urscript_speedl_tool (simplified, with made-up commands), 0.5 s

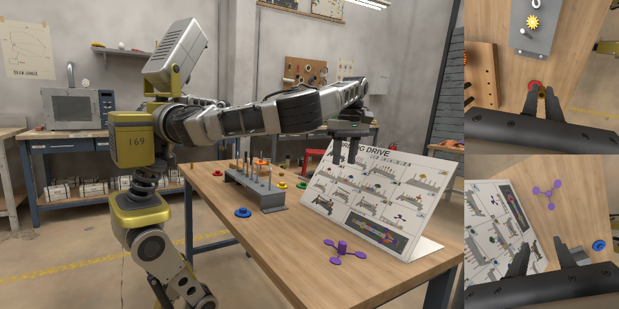R 339 162 688, 0 100 0, -96 0 -27, 44. L -45 231 1212, 0 100 0, -91 0 -42, 14. Base. Camera 407, 1 22 98, 100 -2 0

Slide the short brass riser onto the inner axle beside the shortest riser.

right: speedl(in_tool([0.000, 0.000, 0.000, 0.00, 0.00, 0.00]), a=5)
right: rq_move(153)
left: speedl(in_tool([0.261, -0.058, -0.087, 0.01, 0.00, -0.02]), a=5)
left: rq_move(255)
set_base([0.000, 0.000, 0.000])
